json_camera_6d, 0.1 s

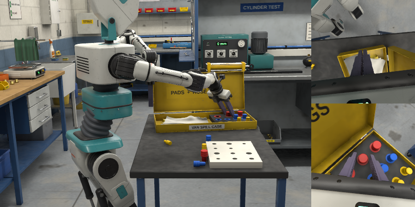R 407 52 2100, 46 70 54, 64 15 -75, 42. L -25 4 2017, 3 98 22, 1 -22 98, 3. Base. Camera 576, -3 -97 -22
{"right": {"position": [0.407, 0.052, 2.100], "rotation": [0.611, -0.694, 0.382, 0.642, 0.152, -0.751], "gripper": 0.042}, "left": {"position": [-0.025, 0.004, 2.017], "rotation": [-1.000, 0.025, 0.011, 0.005, -0.220, 0.976], "gripper": 0.003}, "base": [0.000, 0.000, 0.000]}

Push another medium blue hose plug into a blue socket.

{"right": {"position": [0.406, 0.038, 2.095], "rotation": [0.611, -0.694, 0.381, 0.642, 0.153, -0.752], "gripper": 0.037}, "left": {"position": [-0.025, 0.004, 2.017], "rotation": [-1.000, 0.025, 0.011, 0.005, -0.220, 0.976], "gripper": 0.006}, "base": [0.000, 0.000, 0.000]}
